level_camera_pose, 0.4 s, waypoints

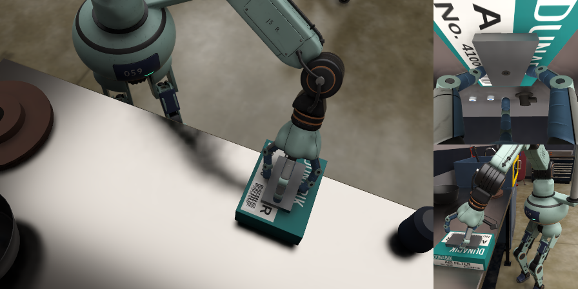R 143 727 346, -21 86 -47, 61 -26 -74, 78, tips 0 -46 147, 41 24 147, -41 24 147. Camera 811, 0 85 52, 100 0 0
R536682337479586453561474426078t500500500i500500500m500500500

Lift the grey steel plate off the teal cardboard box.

R536682337479586453562474426058t500510498i486491498m513492498
